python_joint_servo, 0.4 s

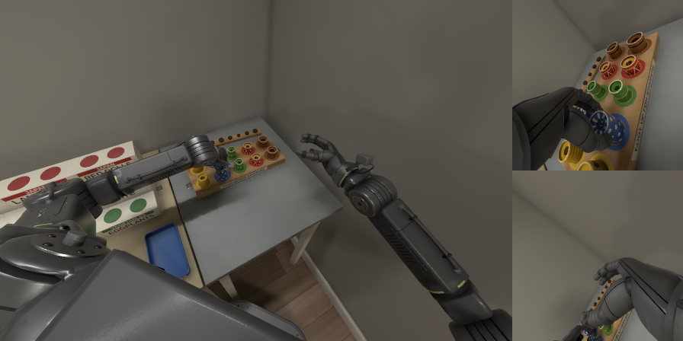R joints 35 29 -50 109 37 -23 107, 526 60 254, 2 100 0, 98 -2 -17, 55, tips 12 6 104, 20 73 106, 6 73 105, -9 34 55, -18 32 50. L joints 24 58 -39 112 28 -71 57, 503 318 72, -1 3 -100, -97 -25 0, 34, tips 13 -14 104, 20 -61 105, 5 -62 105, -8 -36 47, -19 -35 42. Torso joints 753. Base. Head 22 51. Camera 124 30 618, 59 24 -77, 37 -93 0
right.servo_j([0.614, 0.506, -0.881, 1.898, 0.643, -0.399, 1.872])
right.gripper.move(0.055)
right.move_thumb(0.012, 0.006, 0.104)
right.move_index(0.020, 0.073, 0.106)
right.move_middle(0.006, 0.073, 0.105)
right.move_ring(-0.009, 0.034, 0.055)
right.move_little(-0.018, 0.032, 0.050)
left.servo_j([0.414, 1.016, -0.678, 1.950, 0.484, -1.234, 1.002])
left.gripper.move(0.034)
left.move_thumb(0.013, -0.014, 0.104)
left.move_index(0.020, -0.061, 0.105)
left.move_middle(0.005, -0.062, 0.105)
left.move_ring(-0.008, -0.036, 0.047)
left.move_little(-0.019, -0.035, 0.042)
torso.move(0.753)
base.move(0.000, 0.000, 0.000)
head.move(0.383, 0.884)

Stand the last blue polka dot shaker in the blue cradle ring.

right.move_thumb(0.012, 0.005, 0.104)
right.move_middle(0.005, 0.072, 0.105)
left.servo_j([0.396, 1.001, -0.687, 1.926, 0.455, -1.206, 1.008])
left.gripper.move(0.020)
left.move_thumb(0.015, -0.036, 0.099)
left.move_index(0.019, -0.052, 0.103)
left.move_middle(0.005, -0.051, 0.102)
left.move_little(-0.018, -0.035, 0.042)
head.move(0.381, 0.884)
